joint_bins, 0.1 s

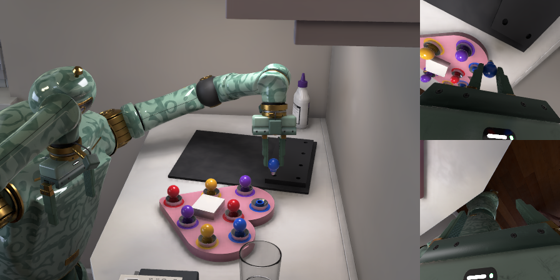R joints 155 48 -81 123 -91 133 -144, 369 -184 160, 0 0 -100, 0 -100 0, 110. L joints 133 46 -87 75 -111 118 109, 649 277 107, 14 -26 -96, 90 44 1, 29. Torso joints 102. Base. Camera 1093 -946 808, -41 80 -44, 89 46 -1

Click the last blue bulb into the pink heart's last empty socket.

128 128 128 128 128 128 128 255 126 118 129 125 130 127 124 41 128 128 128 128
